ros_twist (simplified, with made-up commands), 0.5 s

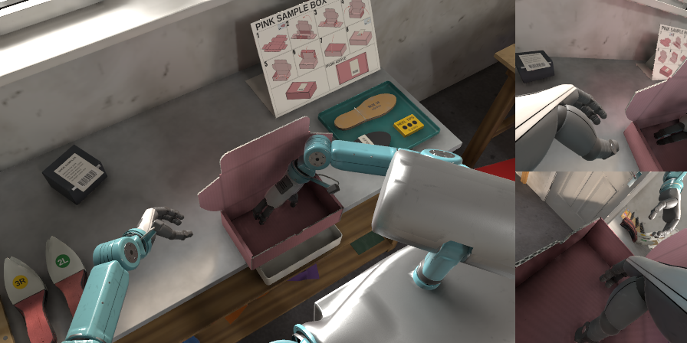R 493 -29 809, 7 1 -100, 3 100 1, 85, tips 15 -3 124, 21 98 126, 4 96 125. L 518 223 931, -16 -74 -65, -97 0 24, 40, tips 15 -19 124, 21 -75 125, 4 -75 125. Base. Camera -29 344 1931, 49 -29 -82, -51 -86 0

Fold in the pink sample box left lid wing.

right_twist: {linear: {x: 0.011, y: 0.007, z: 0.003}, angular: {x: -0.02, y: -0.17, z: 0.06}}
right_gripper: {position: 0.085}
right_thumb: {thumb_x: 0.000, thumb_y: 0.000, thumb_z: 0.000}
right_index: {index_x: 0.000, index_y: 0.000, index_z: 0.000}
right_middle: {middle_x: 0.000, middle_y: 0.000, middle_z: 0.000}
left_twist: {linear: {x: -0.022, y: 0.014, z: 0.001}, angular: {x: 0.08, y: -0.12, z: -0.15}}
left_gripper: {position: 0.040}
left_thumb: {thumb_x: 0.000, thumb_y: 0.000, thumb_z: 0.000}
left_index: {index_x: 0.000, index_y: 0.000, index_z: 0.000}
left_middle: {middle_x: 0.000, middle_y: 0.000, middle_z: 0.000}
cmd_vel: {linear: {x: 0.000, y: 0.000}, angular: {z: 0.000}}
